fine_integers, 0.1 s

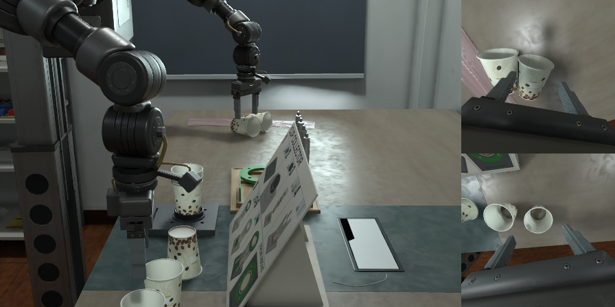R 238 -748 177, -1 0 -100, 6 -100 0, 90. L 486 439 86, 0 0 -100, -72 -69 0, 81. Base. Camera 352 -1556 625, 4 94 -33, 100 -4 -1
23770,-74772,17662,31399,950,-207,8958,48609,43941,8623,28832,-12376,6,8058,0,0,0

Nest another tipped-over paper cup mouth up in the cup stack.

23789,-74794,17641,31402,950,-209,8958,48536,43817,7116,28778,-12501,3,8058,-1,3,-1
